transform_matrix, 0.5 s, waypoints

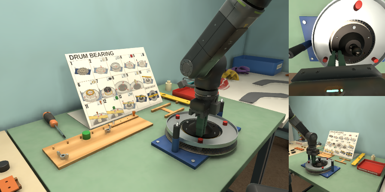R 292 -272 903, 0 0 -100, -40 -91 0, 8. Base. Camera 320 348 1239, 24 -91 -34, -96 -27 2
matrix: 0.915 -0.404 -0.004 0.292 -0.404 -0.915 -0.002 -0.272 -0.002 0.004 -1.000 0.903; gripper: 0.008
base: 0.000 0.000 0.000

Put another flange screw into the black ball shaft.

matrix: 0.956 -0.293 -0.002 0.292 -0.293 -0.956 -0.001 -0.272 -0.002 0.001 -1.000 0.904; gripper: 0.023
